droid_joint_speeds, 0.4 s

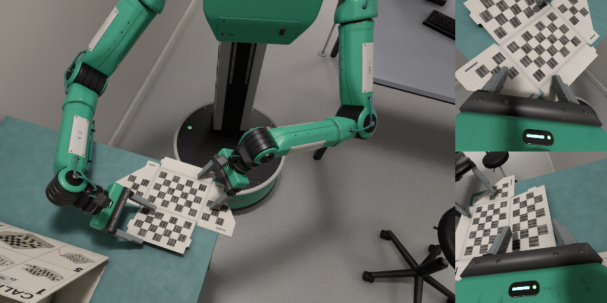R joints 28 39 -19 80 -85 77 -66, 647 -297 30, 20 80 -57, 96 -29 -7, 81. L joints 41 12 -61 98 -135 68 -3, 541 -133 17, 22 -59 -78, -94 -35 0, 90. Torso joints 641. Camera 962 -167 879, -53 9 -84, 3 100 9

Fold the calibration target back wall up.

[0.00, 0.08, 0.03, 0.18, 0.03, 0.02, 0.17, 0.27, 0.00, 0.00, 0.00, 0.00, 0.00, 0.00, 0.00, 0.18, 0.000]
